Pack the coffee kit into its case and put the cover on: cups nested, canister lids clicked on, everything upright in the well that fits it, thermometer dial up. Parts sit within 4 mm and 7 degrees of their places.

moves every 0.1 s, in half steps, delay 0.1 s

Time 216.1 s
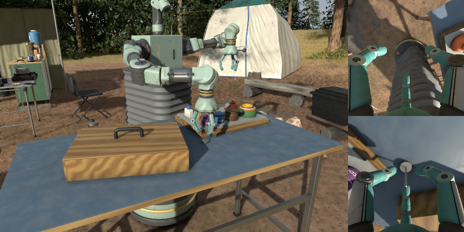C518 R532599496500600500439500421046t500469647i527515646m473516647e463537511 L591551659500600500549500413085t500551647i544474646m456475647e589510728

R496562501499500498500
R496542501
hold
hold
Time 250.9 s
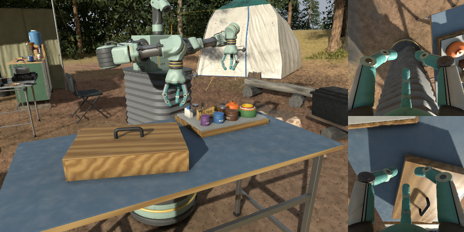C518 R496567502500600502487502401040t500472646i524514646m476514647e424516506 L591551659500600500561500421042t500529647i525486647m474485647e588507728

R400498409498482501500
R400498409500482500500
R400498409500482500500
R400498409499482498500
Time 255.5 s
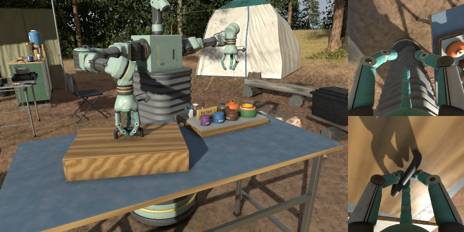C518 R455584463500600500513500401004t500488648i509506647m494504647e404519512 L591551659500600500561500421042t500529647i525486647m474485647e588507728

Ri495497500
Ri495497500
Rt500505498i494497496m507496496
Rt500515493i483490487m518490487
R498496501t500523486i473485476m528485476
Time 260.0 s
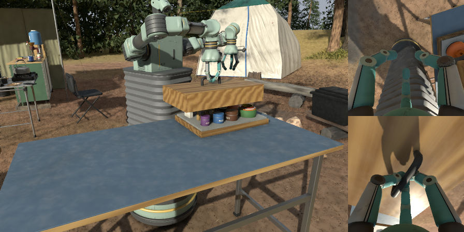C518 R549551554504600497541496409000t500491645i506502645m496501645e487488524 L591551659500600500561500421042t500529647i525486647m474485647e588507728

R554570556
R527586532
R510578512
R498548501
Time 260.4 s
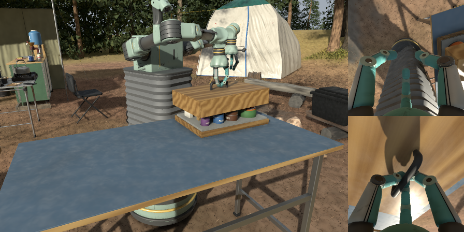C518 R559563564506600497543495410000t500491645i506501645m496501645e496497528 L591551659499600500561500421042t500529647i525486647m474485647e588506728

R494520500500500500500
hold
hold
hold
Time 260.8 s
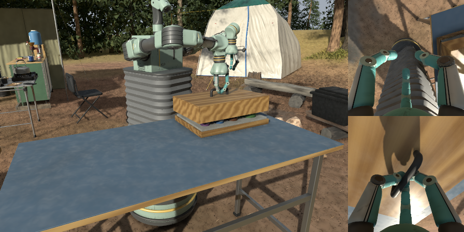C518 R559568563506600497543495410000t500491645i506501645m496501645e497499528 L591551659500600500561500421042t500529647i525486647m474485647e588507728

hold
hold
R495492497
R495492497
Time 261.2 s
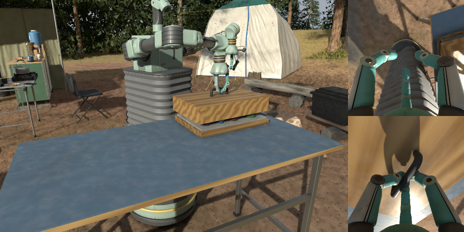C518 R559568564505600497543495410000t500491645i506501645m496501645e497499528 L591551659499600500561500421042t500529647i525486647m474485647e588507728

hold
hold
hold
R494504500500500497500
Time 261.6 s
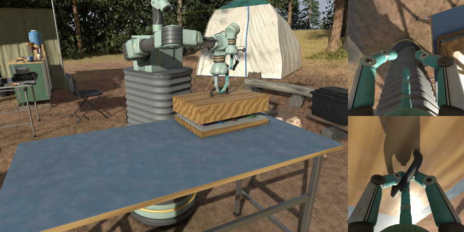C518 R559568563505600497543495410000t500491645i506501645m496501645e496499527 L591551659500600500561500421042t500529647i525486647m474485647e588507728

R493514501
R493520501
R496520501
R502514499
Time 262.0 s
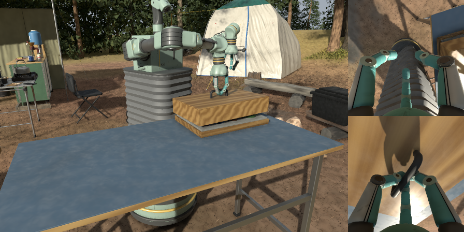C518 R558571563507600497543494410000t500491645i506501645m496501645e496501527 L591551659500600500561500421042t500529647i525486647m474485647e588507728

R507508496
R509502495
R509502495
R507504496501500502500
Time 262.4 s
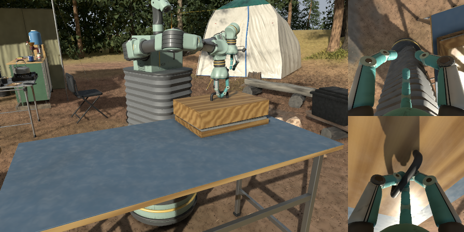C518 R560574562506600497543495410000t500491645i506501645m496501645e497503527 L591551659500600500561500421042t500529647i525486647m474485647e588507728

R505506496503500503500
R503508497504500505500
R500508497504500505500
R499506498504500505500
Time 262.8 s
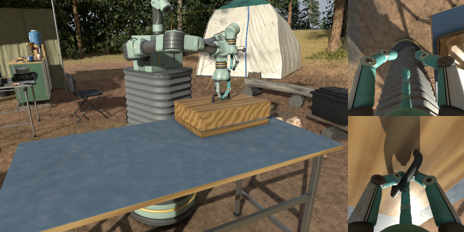C518 R561576562505600498543496410000t500491645i506501645m496501645e498504528 L591551659500600500561500421042t500529647i525486647m474485647e588507728

R499504498
hold
R497496500501500502500
R497496500
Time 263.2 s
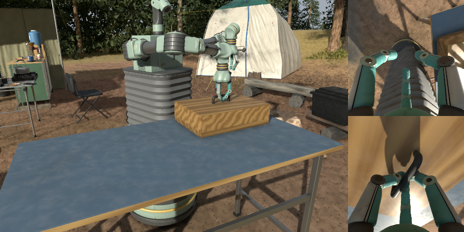C518 R561578562503600500543499410000t500491645i506501645m496501645e499506528 L591551659500600500561500421042t500529647i525486647m474485647e588507728

hold
hold
R497500500t500517490i478489483m523488482
Rt500506497i492496495m509496495
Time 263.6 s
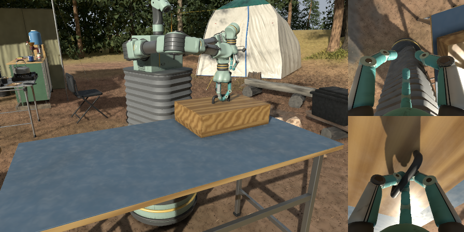C518 R561578562502600500543499410000t500491645i506501645m496501645e499506528 L591551659500600500561500421042t500529647i525486647m474485647e588507728

Rt500499500i501500500m499500500
Rt500498500i502501500m498501500
Rt500497500i502501500m497501500
Rt500496499i503502499m497502499
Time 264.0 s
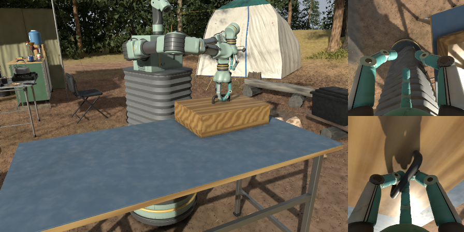C518 R561578562502600500543499410002t500488646i508502646m493502646e499506528 L591551659500600500561500421042t500529647i525486647m474485647e588506728

Rt500488500i511508500m487508500
Rt500483501i516511501m483512501
Rt500487501
Ri509506501
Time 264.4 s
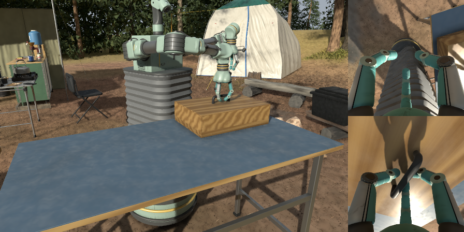C518 R561578562502600500543499410029t500475646i519510646m482510646e499506528 L591551659500600500561500421042t500529647i525486647m474485647e588506728

Rm496503500
Rm498501500
R497494500
R497474500
R497450500
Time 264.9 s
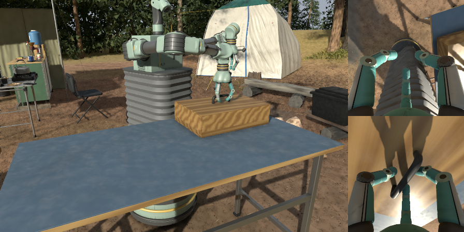C518 R561578562502600500543500410041t500471646i525514647m475514647e499505528 L591551659500600500561500421042t500529647i525486647m474485647e588506728

R497434500
R496436501
R496456501
hold
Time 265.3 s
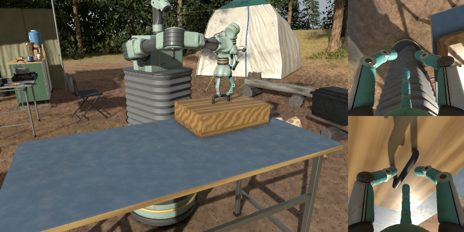C518 R561568562502600500543499410041t500471646i525514647m475514647e498499529 L591551659500600500561500421042t500529647i525486647m474485647e588506728

R497492500
hold
hold
R471484491
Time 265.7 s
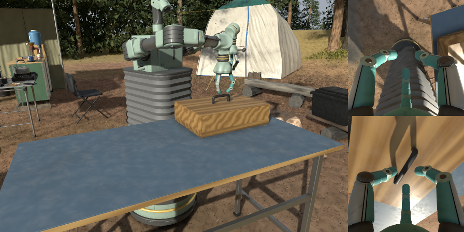C518 R561567562502600500543500410041t500471646i525514647m475514647e498498529 L591551659500600500561500421042t500529647i525486647m474485647e588506728

R443468480
R413450467
R394442460
R386438456
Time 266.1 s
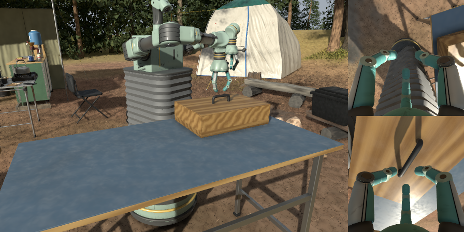C518 R552562558502600500543499410041t500471646i525514647m475514647e487493522 L591551659499600500561500421042t500529647i525486647m474485647e588506728

R383436456
R384436457
R384436457
R384436457
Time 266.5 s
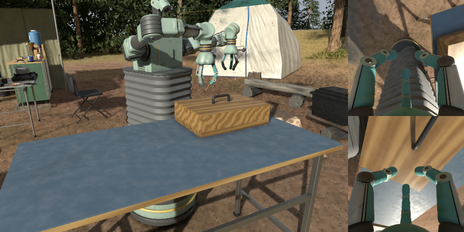C518 R533551550503600500543499410041t500471646i525514647m475514647e468487515 L591551659500600500561500421042t500529647i525486647m474485647e588507728

R387438458
R399446463
R419456470
R449472481
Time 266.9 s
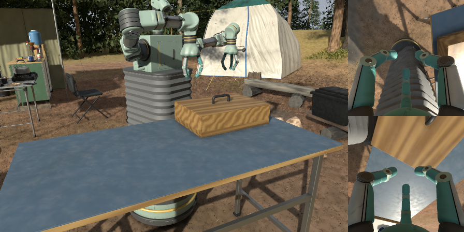C518 R515541543503600500543499410041t500471646i525514647m475514647e449482512 L591551659500600500561500421042t500529647i525486647m474485647e588507728

hold
R493496498498500501500
R498498501
hold
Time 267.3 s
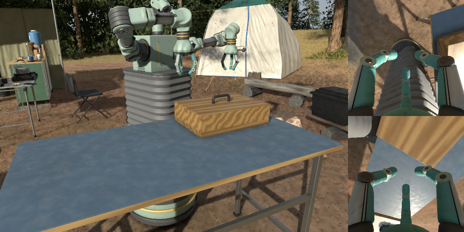C518 R511539542502600500543499410041t500471646i525514647m475514647e445482512 L591551659500600500561500421042t500529647i525486647m474485647e588507728

hold
hold
hold
hold
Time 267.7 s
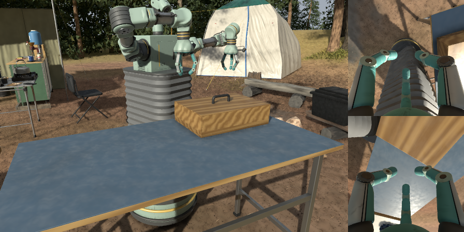C518 R511539542502600500543499410041t500471646i525514647m475514647e446482512 L591551659500600500561500421042t500529647i525486647m474485647e588507728

hold
R497498500
hold
hold
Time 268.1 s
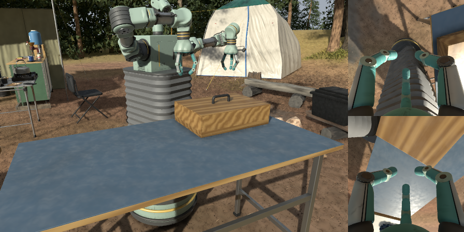C518 R511539542502600500543499410041t500471646i525514647m475514647e446482512 L591551659500600500561500421042t500529647i525486647m474485647e588507728

hold
hold
hold
hold
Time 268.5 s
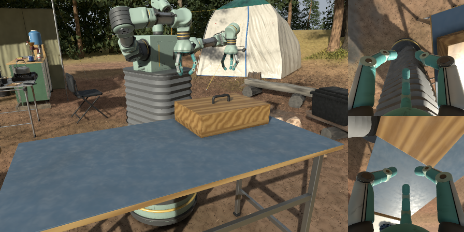C518 R511539542502600500543499410041t500471646i525514647m475514647e446482512 L591551659500600500561500421042t500529647i525486647m474485647e588507728

done
